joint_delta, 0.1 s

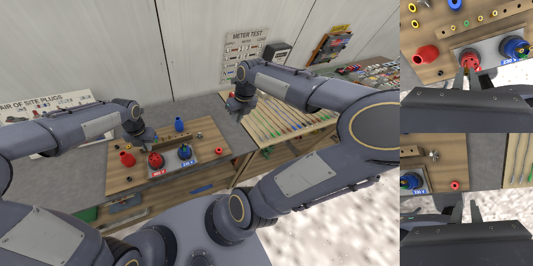R joints 11 1 8 101 -21 78 1, 370 -313 249, 0 0 -100, 0 -100 0, 17. L joints -32 25 -10 101 -16 63 10, 420 87 170, 0 0 -100, -37 -93 0, 11. Torso joints 530. Base. Camera 43 -26 677, 58 -21 -78, -34 -94 0

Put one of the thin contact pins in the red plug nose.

L503506499506499487500490 B500500500
